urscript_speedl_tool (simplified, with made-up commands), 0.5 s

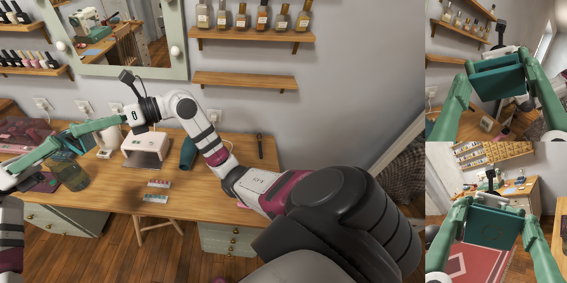R -274 267 295, -92 3 -38, -30 54 78, 68. L -322 282 267, 80 -31 52, 30 -55 -78, 68. Camera 744, 0 73 69, 100 0 0

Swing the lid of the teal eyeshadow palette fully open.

right: speedl(in_tool([-0.015, 0.000, -0.030, 0.00, 0.67, 0.00]), a=5)
right: rq_move(107)
left: speedl(in_tool([-0.020, -0.002, -0.024, 0.00, 0.56, -0.01]), a=5)
left: rq_move(107)
